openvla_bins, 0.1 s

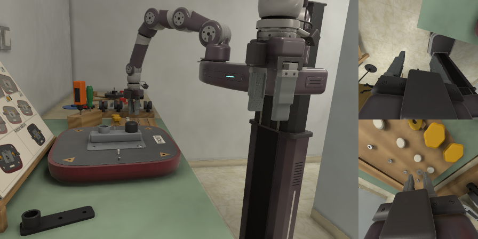R -239 -38 1403, -4 97 22, -90 -13 42, 26. L 160 -20 488, -5 97 23, -27 -24 93, 68. Base. Camera 1156, 4 -97 -23

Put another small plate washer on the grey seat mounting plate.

128 130 128 128 128 128 69 128 128 128 128 128 128 184 128 128 128
